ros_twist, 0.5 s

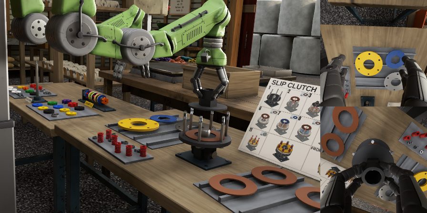R 517 -234 1046, 0 0 -100, -49 87 0, 27, tips 19 -22 145, 18 21 146, -18 21 146, -18 -23 146. L 562 269 1036, 0 0 -100, 100 -1 0, 126, tips 18 74 147, 18 -74 147, -18 -74 147, -18 74 147. Base. Camera -318 -1005 1250, 62 75 -22, 78 -63 6

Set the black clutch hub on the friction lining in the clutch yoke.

right_twist: {linear: {x: 0.001, y: 0.004, z: -0.032}, angular: {x: 0.00, y: -0.01, z: 0.03}}
right_gripper: {position: 0.012}
right_thumb: {thumb_x: 0.000, thumb_y: 0.000, thumb_z: 0.000}
right_index: {index_x: 0.000, index_y: 0.000, index_z: 0.000}
right_middle: {middle_x: 0.000, middle_y: 0.000, middle_z: 0.000}
right_ring: {ring_x: 0.000, ring_y: 0.000, ring_z: 0.000}
left_twist: {linear: {x: 0.000, y: 0.000, z: 0.000}, angular: {x: 0.00, y: 0.00, z: 0.00}}
left_gripper: {position: 0.126}
left_thumb: {thumb_x: 0.000, thumb_y: 0.000, thumb_z: 0.000}
left_index: {index_x: 0.000, index_y: 0.000, index_z: 0.000}
left_middle: {middle_x: 0.000, middle_y: 0.000, middle_z: 0.000}
left_ring: {ring_x: 0.000, ring_y: 0.000, ring_z: 0.000}
cmd_vel: {linear: {x: 0.000, y: 0.000}, angular: {z: 0.000}}
